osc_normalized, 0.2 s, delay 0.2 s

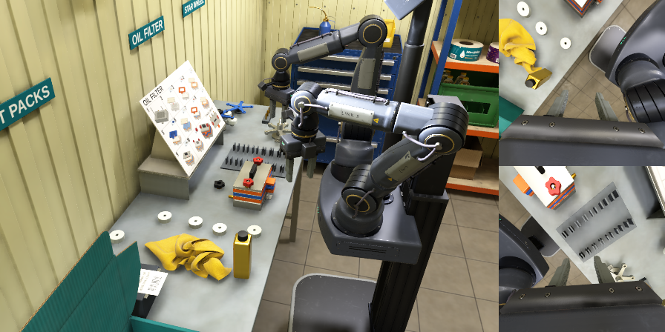R 356 -225 209, 1 1 -100, 80 -60 0, 46. L 251 269 281, 0 0 -100, -87 -49 -1, 52. Base. Camera 244 1238 918, 12 -83 -54, -99 -16 2

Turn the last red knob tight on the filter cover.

[-0.002, -0.003, -0.002, 0.005, -0.002, 0.005, 0.17, 0.001, 0.002, -0.001, 0.000, 0.000, 0.000, 0.06, 0.000, 0.000, 0.000]
